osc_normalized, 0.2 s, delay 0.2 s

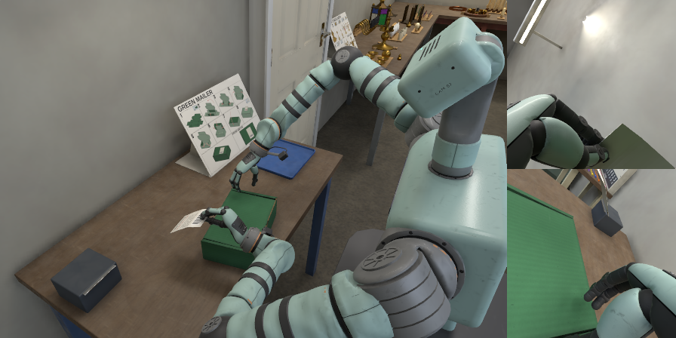R 541 -161 121, 0 1 -100, 55 83 1, 43, tips 13 12 105, 18 66 106, 4 67 106. L 516 84 197, 96 12 -27, -27 -3 -96, 0, tips 13 -33 105, 18 -43 106, 4 -44 105. Base. Camera 105 578 804, 39 -71 -58, -88 -48 0

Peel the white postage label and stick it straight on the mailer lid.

[0.000, 0.000, 0.000, 0.000, 0.000, 0.000, -0.06, 0.000, 0.000, 0.000, 0.000, 0.000, 0.000, 0.000, 0.000, 0.000, -0.142, -0.221, -0.002, 0.012, -0.003, 0.026, 0.99, 0.000, 0.000, 0.000, 0.000, 0.000, 0.000, 0.000, 0.000, 0.000, 0.000, 0.000, 0.000]
